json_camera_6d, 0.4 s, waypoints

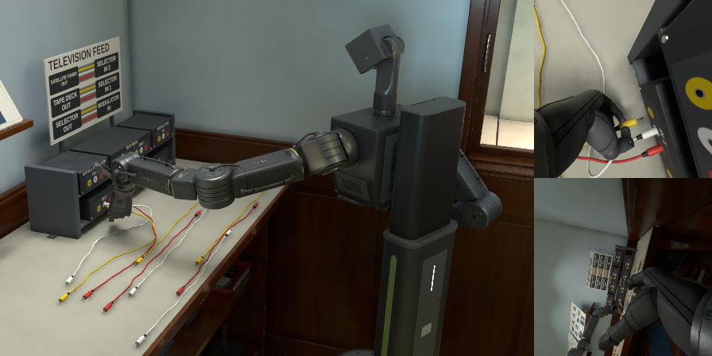R 270 26 2272, -64 -28 -72, -73 -9 68, 81, tips 13 -11 103, 18 89 104, 4 90 105, -10 90 102, -23 87 86. L -445 91 2068, -24 17 96, 14 -97 20, 2, tips 15 -28 90, 16 -47 91, 5 -38 54, -8 -36 48, -18 -35 44. Base. Camera 892, 3 -93 -36
{"right": {"position": [0.270, 0.026, 2.272], "rotation": [0.259, -0.955, 0.148, -0.727, -0.092, 0.680], "gripper": 0.081, "thumb": [0.013, -0.011, 0.103], "index": [0.018, 0.089, 0.104], "middle": [0.004, 0.090, 0.105], "ring": [-0.010, 0.090, 0.102], "little": [-0.023, 0.087, 0.086]}, "left": {"position": [-0.445, 0.091, 2.068], "rotation": [-0.962, -0.181, -0.205, 0.139, -0.969, 0.204], "gripper": 0.002, "thumb": [0.015, -0.028, 0.090], "index": [0.016, -0.047, 0.091], "middle": [0.005, -0.038, 0.054], "ring": [-0.008, -0.036, 0.048], "little": [-0.018, -0.035, 0.044]}, "base": [0.000, 0.000, 0.000]}

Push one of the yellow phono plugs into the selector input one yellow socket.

{"right": {"position": [0.270, 0.026, 2.272], "rotation": [0.260, -0.954, 0.149, -0.728, -0.093, 0.679], "gripper": 0.081, "thumb": [0.013, -0.010, 0.103], "index": [0.018, 0.089, 0.104], "middle": [0.003, 0.090, 0.105], "ring": [-0.011, 0.090, 0.102], "little": [-0.024, 0.088, 0.086]}, "left": {"position": [-0.448, 0.098, 2.072], "rotation": [-0.960, -0.180, -0.213, 0.136, -0.969, 0.205], "gripper": 0.001, "thumb": [0.015, -0.031, 0.089], "index": [0.016, -0.044, 0.090], "middle": [0.005, -0.037, 0.056], "ring": [-0.008, -0.035, 0.050], "little": [-0.018, -0.034, 0.045]}, "base": [0.000, 0.000, 0.000]}
